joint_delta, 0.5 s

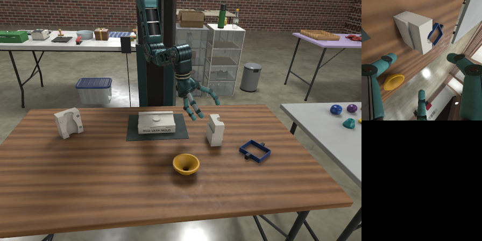R joints -39 13 99 5 -107 -22, 408 344 164, 30 66 -69, 35 60 72, 119, tips 0 -68 153, 59 34 153, -59 34 153. Torso joints 779. Base. Camera 1210 384 623, -83 -14 -54, -19 98 5

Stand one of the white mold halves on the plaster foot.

R595526411531545111501t500500500i500501500m500501500
